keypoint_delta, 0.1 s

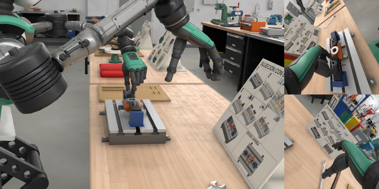R 124 179 814, -1 100 1, 92 0 40, 96, tips 15 -12 123, 21 106 124, 4 106 125, -13 107 122, -28 104 102. L -30 330 1230, 0 100 0, -45 0 89, 18, tips 15 -24 124, 15 -70 125, 6 -44 71, -10 -40 64, -21 -39 58. Base. Camera 437, 1 27 96, 100 -4 0

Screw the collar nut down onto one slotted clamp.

R500500500 L499499500493500485510499510t500501500i500500500m500500502r500500502l500500502 B500500500
